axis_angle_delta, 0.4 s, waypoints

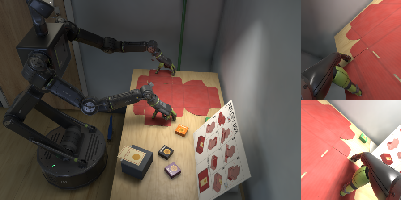R 683 -181 796, -3 1 -100, 100 0 -3, 96, tips 15 -12 123, 23 106 124, 6 106 126, -10 40 66, -21 39 59. L 689 253 796, -4 0 -100, -100 1 4, 96, tips 15 12 123, 23 -106 124, 6 -107 125, -10 -40 66, -22 -39 60. Base. Camera 641 -1244 1888, -2 74 -67, 100 5 2

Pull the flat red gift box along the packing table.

right position: -4.5 -1.2 -0.1; rotation: -0.20 0.98 0.05 2.2; thumb: 0.0 0.0 0.0; index: 0.0 0.0 0.0; middle: 0.1 0.1 0.0; ring: 0.0 -0.1 0.1; little: 0.0 0.0 0.0
left position: -4.6 -1.0 -0.2; rotation: -0.34 0.88 0.32 1.5; thumb: 0.0 0.0 0.0; index: 0.0 0.0 0.0; middle: 0.1 0.0 0.0; ring: 0.0 0.0 0.0; little: 0.0 0.0 0.1
base: 0.0 0.0 0.0
